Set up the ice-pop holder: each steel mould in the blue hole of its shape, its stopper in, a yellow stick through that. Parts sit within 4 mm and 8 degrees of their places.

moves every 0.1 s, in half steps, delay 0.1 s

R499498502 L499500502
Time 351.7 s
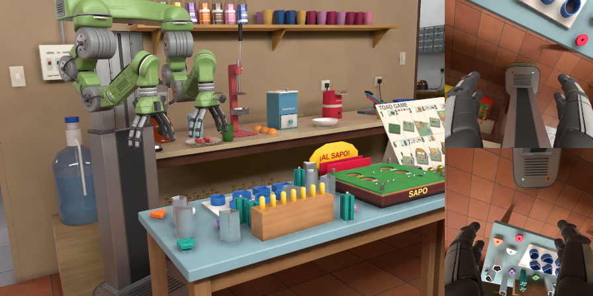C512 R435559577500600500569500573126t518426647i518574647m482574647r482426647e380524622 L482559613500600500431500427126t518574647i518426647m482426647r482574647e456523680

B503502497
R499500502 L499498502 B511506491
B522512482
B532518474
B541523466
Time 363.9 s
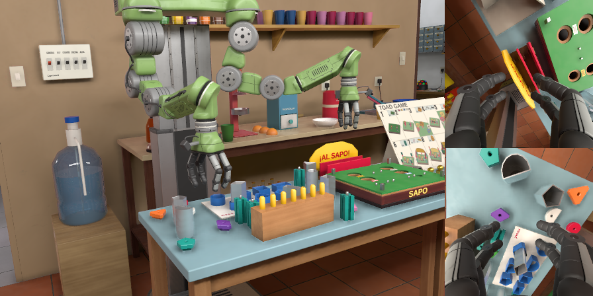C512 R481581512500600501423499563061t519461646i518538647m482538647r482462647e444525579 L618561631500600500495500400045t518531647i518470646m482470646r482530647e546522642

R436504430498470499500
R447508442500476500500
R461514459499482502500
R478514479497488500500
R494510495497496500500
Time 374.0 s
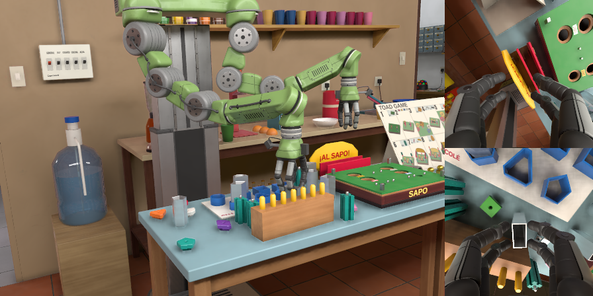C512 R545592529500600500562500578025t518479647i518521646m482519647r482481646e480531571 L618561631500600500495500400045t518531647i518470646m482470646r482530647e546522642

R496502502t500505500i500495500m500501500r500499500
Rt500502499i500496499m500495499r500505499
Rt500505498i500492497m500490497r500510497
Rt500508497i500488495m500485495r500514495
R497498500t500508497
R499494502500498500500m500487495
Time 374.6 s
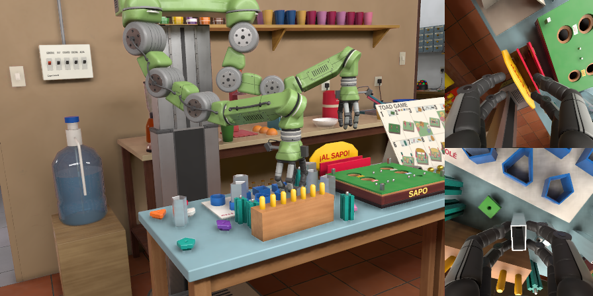C512 R545592529500600500562500578019t518482646i518518646m482517646r482482646e479531571 L619561631500600500495500400045t518531647i518470646m482470646r482530647e546522642

R497478503500492500500
R498460509500484500500
R497454526500474500500
R495454543500464500500
R495464556500460500500
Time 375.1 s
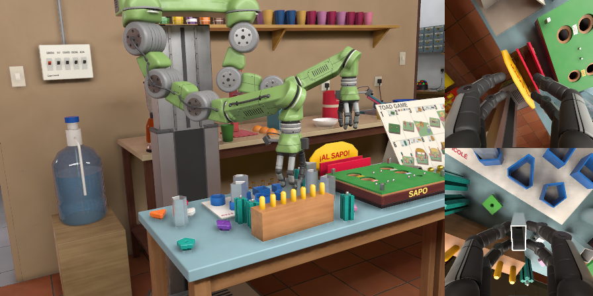C512 R545583534500600500546500589019t518482646i518518646m482517646r482482646e478531574 L619561631500600500495500400045t518531647i518470646m482470646r482530647e546522642

R495474561500460500500
R496482564500460500500
R496488564502462501500
R494494566502462501500
R496496567500462500500
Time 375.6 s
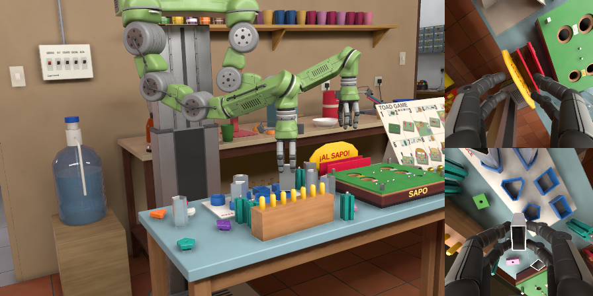C512 R544579552500600500511500599019t518482646i518518646m482517646r482482646e475532582 L619561631500600500495500400045t518531647i518470646m482470646r482530647e546522642

R495496569500460500500
R495496569502460501500
R494498566502462501500
R496498564500462500500
R495504561501462498500
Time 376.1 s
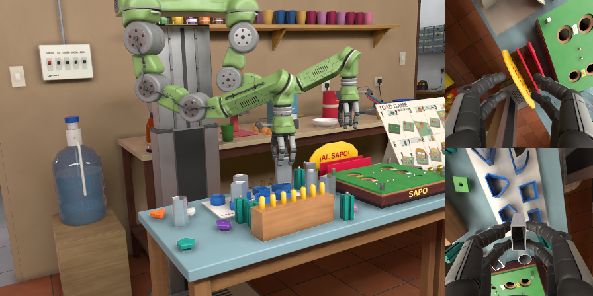C512 R544578568500600500478500597019t518482646i518518646m482517646r482482646e472533590 L618561631500600500495500400045t518531647i518470646m482470646r482530647e546522642

R495510553503466500500
R496512530502480501500
R498508509500494500500
R497504500
hold
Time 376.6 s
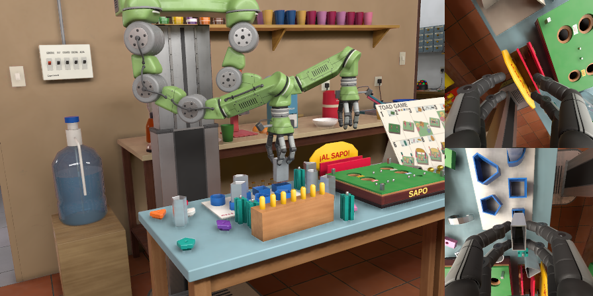C512 R544581577500600500458500591019t518482646i518518646m482517646r482482646e470535593 L618561631500600500495500400045t518531647i518470646m482470646r482530647e546522642

hold
hold
R497508500
R498516499
R498522499
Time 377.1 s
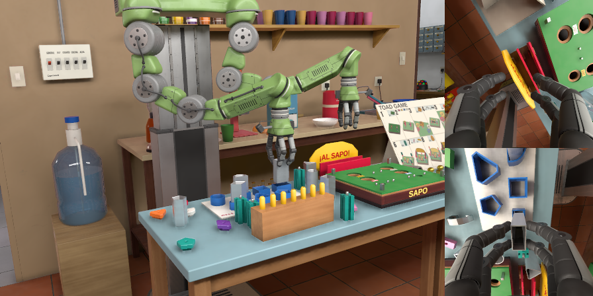C512 R544584577500600500459500591019t518482646i518518646m482517646r482482646e470535593 L618561631500600500495500400045t518531647i518470646m482470646r482530647e546522642

R498524499
R497526500
R497526500
R496520502
R497512500t500505498i500492498m500491497r500510497
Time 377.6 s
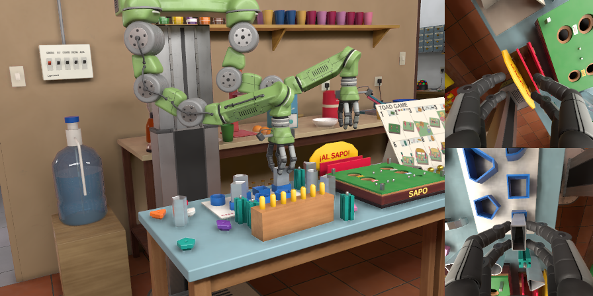C512 R544590577500600500459500591019t518482646i518518646m482517646r482482646e469538593 L618561631500600500495500400045t518531647i518470646m482470646r482530647e546522642

Rt500502499i500497499m500497499r500503499
R497502500t500499500i500501500m500501500r500499500
Rt500499500i500501500m500501500r500498500
Rt500498500i500501500m500501500
Rt500499500
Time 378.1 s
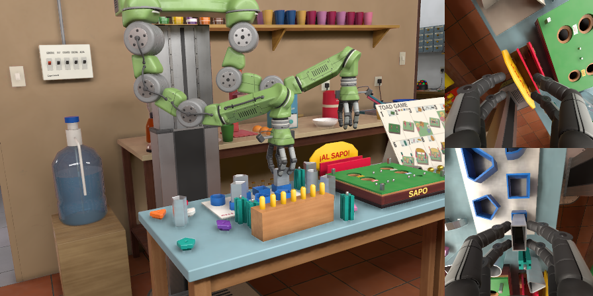C512 R544590576500600500459500591023t518480646i518520646m482519646r482480646e470538593 L619561631500600500495500400045t518531647i518470646m482470646r482530647e546522642

hold
R496498502
hold
R497488500t500496500i500504500m500505500r500496500
R497470500i500505500r500495500
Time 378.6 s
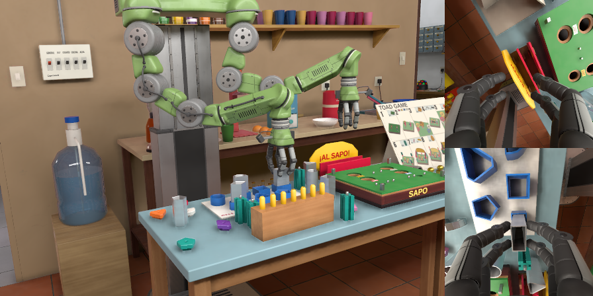C512 R544589577500600500459500591027t518478646i518521646m482521647r482479646e469538593 L618561631500600500495500400045t518531647i518470646m482470646r482530647e546522642

R509456511500496500500t500496500
R534450528500492500500
R558460546500488500500t500495500i500505500m500505500r500495500
R573478559500488500500
R580496567500488500500
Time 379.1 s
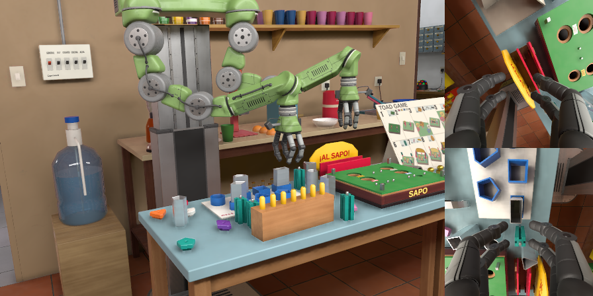C512 R558580587499600500451500587039t518472646i518528646m482528647r482472646e481531595 L619561631500600500495500400045t518531647i518470646m482470646r482530647e546522642

R583504567500488500500
R572508560501488498500
R555514546501490496500
R532516530501494496500
R513514513
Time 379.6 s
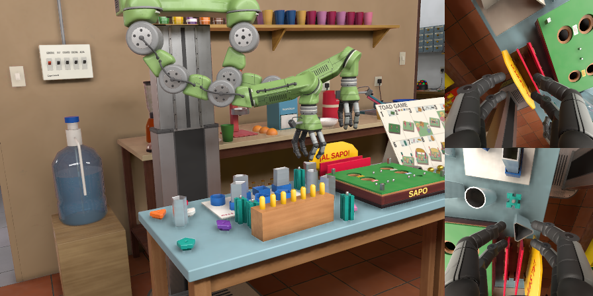C512 R574583598499600500444499583041t518471646i518529646m482529647r482471646e496522600 L619561631500600500495500400045t518531647i518470646m482470646r482530647e545522642

R500508503
hold
hold
hold
R494514500500498500500
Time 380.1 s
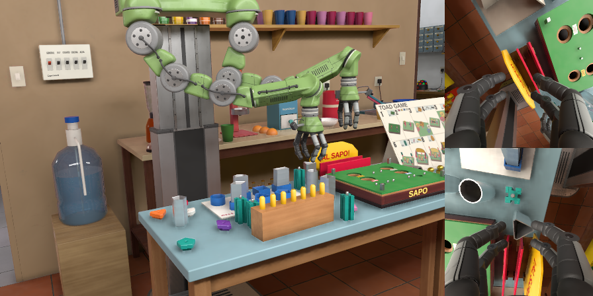C512 R574584599500600501444500583041t518471646i518529646m482529647r482471646e496522600 L618561631500600500495500400045t518531647i518470646m482470646r482530647e545522642

R494528500t500502500i500498500m500497500r500502500
R494534500t500508500i500492500m500492500r500508500
R497530500t500511500i500489500m500488500r500511500
R497520500t500508500i500492500m500493500r500508500
R497508500i500494499m500494499r500505499
